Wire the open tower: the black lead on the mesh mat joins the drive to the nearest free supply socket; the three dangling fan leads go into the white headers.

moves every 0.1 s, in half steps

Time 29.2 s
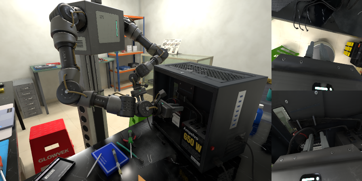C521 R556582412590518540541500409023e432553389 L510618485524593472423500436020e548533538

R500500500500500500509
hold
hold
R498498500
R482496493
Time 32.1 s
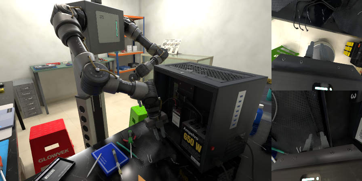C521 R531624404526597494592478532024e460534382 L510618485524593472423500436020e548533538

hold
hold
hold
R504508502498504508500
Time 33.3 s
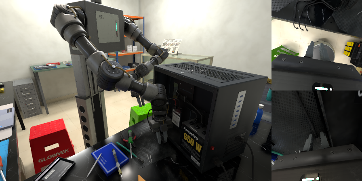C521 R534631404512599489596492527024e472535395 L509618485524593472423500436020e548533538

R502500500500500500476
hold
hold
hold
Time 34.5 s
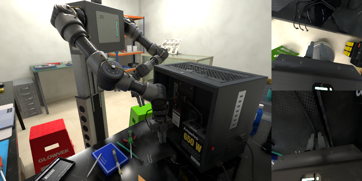C521 R534630404512599490596491525010e471534394 L510618485524593472423500436020e548533538

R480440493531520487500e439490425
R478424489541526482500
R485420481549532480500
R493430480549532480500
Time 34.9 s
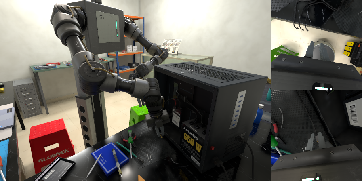C521 R530616402524596512597476503012e457533378 L510618485524593472423500436020e548533538

R503440478549532480500 L506502500500500502500
R511444476549532480500 L512504501502500504500
R513444473551532480500 L522508501506500506500
R511446472549532478500 L528510499510500506500
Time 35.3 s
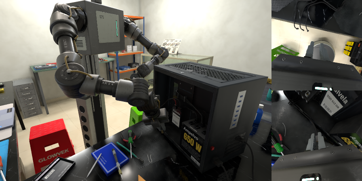C521 R532604397542583536590467471010e443533371 L512619485522594473423499436020e549532539

R511446468549532478500 L532512497510500508500
R511446468549532478500 L532512497510500508500
R513444469549532478500 L532512499510500508500
R515446469547532478500 L534512499510500508500
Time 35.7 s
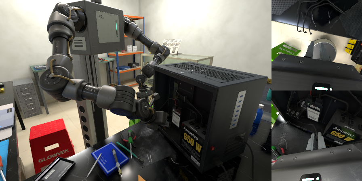C521 R534592390563560549575470441010e432536369 L518621484516597480423500436020e551529539

R519448469549534478500 L534512499510500508500
R523452467549534478500 L532510499512500509500
R535460468549532478500 L530510499512500509500e509484486
R547468470547530480500 L530510499510500508500e507486486
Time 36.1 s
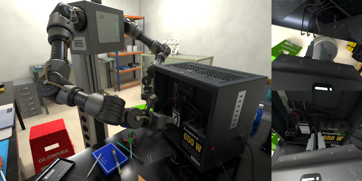C521 R539582383582532548554485417010e427541374 L525623484510599488423500436020e553526537

R557480478539526484500 L526510501508500506500e504490492
R559490489529522487500 L518506501e502494494
R544494498516514493500 L508502500502500502500
R526498505
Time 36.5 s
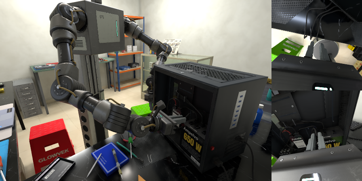C521 R550580381591514540540500408010e434546381 L529625484507599492424500436020e553525536

hold
R502500502
hold
hold
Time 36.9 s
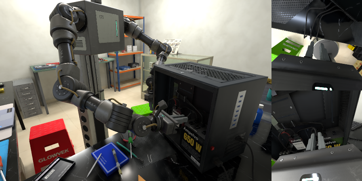C521 R551579381591514539540500408010e436546381 L529625484507599492424500436020e553525536

hold
R480500497 L484488499500508500503
R454500492 L466474497498518500500
R418500488500500498500 L440454491496532500500
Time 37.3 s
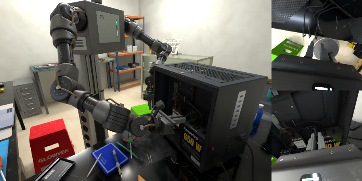C521 R548580380591515539540500408010e431546381 L526623484506599491420499440021e554524535

R390498491502500494500 L418438488496542500500
R379496515507498488500 L407430486496548502500
R384494543509496482500 L407428484496552502500e495470434
R393492569511496474500 L415430476496556502500e491464424
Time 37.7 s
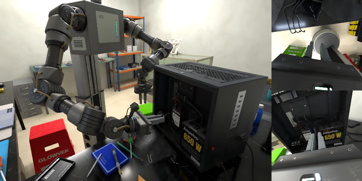C521 R525579383591507540540500408010e408550383 L508609481502599486405497470023e554520527

R402490584513498471500 L425432469496560500500e485464421
R408490590515498469500 L438438461496560500500e485464429
R408490590515496469500 L448442454496560502500
R406492592515496469500 L460446448496560502500
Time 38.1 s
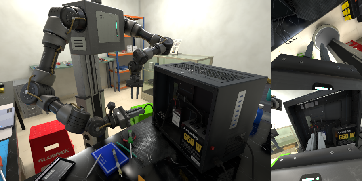C521 R507577398590488541542501409010e389555396 L496597475496599483400497507023e551512512

R406492590513496469500 L466450444496560502500
R408492590513496469500 L472454443496560502500
R412492584513498471500 L476456443496560502500
R431492569511498476500 L481454441494560502500
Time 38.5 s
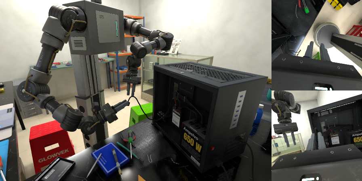C521 R485575418584463541544500410010e377555408 L489586461487598484416497554023e549504502

R452494546509498482500 L481456439494560502500
R477498523 L483458431494560502500
R494500508 L489462419494556502500e472450449
L502476404496542500500
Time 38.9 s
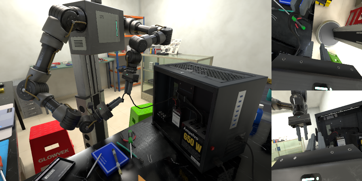C521 R479575424580455540544500410010e374555411 L485577447480597488445499584023e544495493

L512492398498524500500
L514502417498512500500
R500500500 L514504445498504500500
L509504474
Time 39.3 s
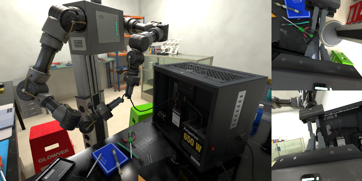C521 R479575424580455540544500410010e374555411 L488576430478597490456500590023e537491485

hold
L502500500
hold
hold
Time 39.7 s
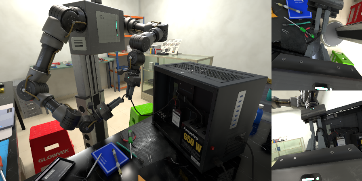C521 R479575424580455540544500410010e374555411 L488576429478597489456500590023e536491484

hold
hold
hold
hold
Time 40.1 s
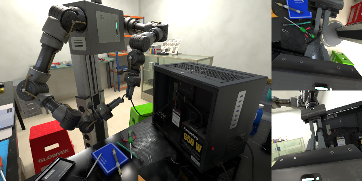C521 R479575424580455540544500410010e374555411 L488576429478597489456500590023e537491484

L500500500
hold
L498500498
L490500496500500502500
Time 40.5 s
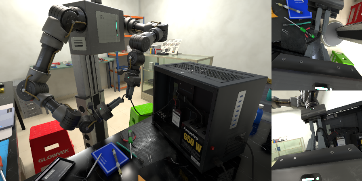C521 R479575424580455540544500410010e374555411 L488577429478597489456500590023e536491484

L482500491
L475502487498500504500
L475504487498500504500
L480506491
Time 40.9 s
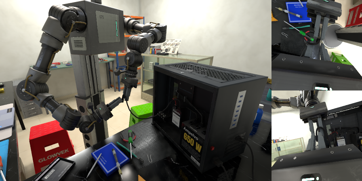C521 R479575424580455540545500410010e374555411 L483577426476596488456500590023e534492482

L490504496
hold
hold
L500500500500500500477
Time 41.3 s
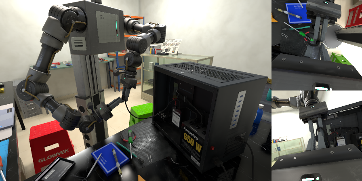C521 R479575424580455540545500410010e374555411 L483577426476596488456500590023e533493482

hold
hold
hold
hold
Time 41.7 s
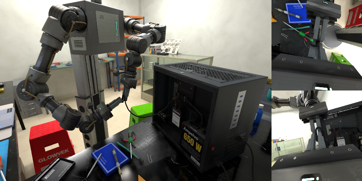C521 R479575424580455540544500410010e374555411 L483578426476596488456500590010e533493482

hold
L500500500
hold
hold
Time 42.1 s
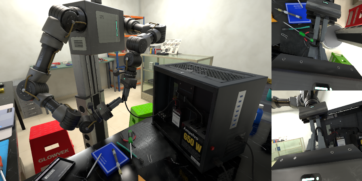C521 R479575424580455540544500410010e374555411 L483578426476596488456500590010e533493482

hold
R500500502500498500514
hold
hold
